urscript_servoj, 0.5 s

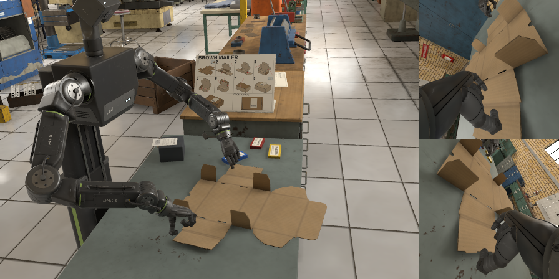R joints 19 54 -48 102 56 -36 -28, 466 -221 51, 21 -9 -97, 53 85 4, 29, tips 13 11 90, 13 68 91, 5 37 63, -8 34 56, -18 33 50. L joints 12 52 -38 102 58 -39 -34, 463 232 51, 21 9 -97, -53 85 -4, 28, tips 13 -12 91, 13 -68 92, 5 -37 62, -8 -33 55, -18 -33 50. Torso joints 829. Base. Camera 1020 -1177 900, -38 82 -43, 92 39 -6
servoj([0.3261, 0.9438, -0.8356, 1.7780, 0.9743, -0.6234, -0.4866]) # right
rq_move(164) # right
set_thumb([0.013, 0.011, 0.090]) # right
set_index([0.013, 0.068, 0.091]) # right
set_middle([0.005, 0.037, 0.063]) # right
set_ring([-0.008, 0.034, 0.056]) # right
set_little([-0.018, 0.033, 0.050]) # right
servoj([0.2106, 0.9063, -0.6698, 1.7758, 1.0039, -0.6816, -0.5989]) # left
rq_move(166) # left
set_thumb([0.013, -0.012, 0.091]) # left
set_index([0.013, -0.068, 0.092]) # left
set_middle([0.005, -0.037, 0.062]) # left
set_ring([-0.008, -0.033, 0.055]) # left
set_little([-0.018, -0.033, 0.050]) # left
set_torso([0.829])
set_base([0.000, 0.000, 0.0000])

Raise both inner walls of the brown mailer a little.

servoj([0.3230, 0.7818, -0.7128, 1.3332, 1.8896, -0.6005, -1.3616]) # right
set_middle([0.005, 0.037, 0.062]) # right
servoj([0.2973, 0.7649, -0.5042, 1.1494, 1.9553, -0.8350, -1.5648]) # left
set_ring([-0.008, -0.034, 0.055]) # left
set_little([-0.018, -0.033, 0.049]) # left
set_base([0.000, 0.000, -0.0001])
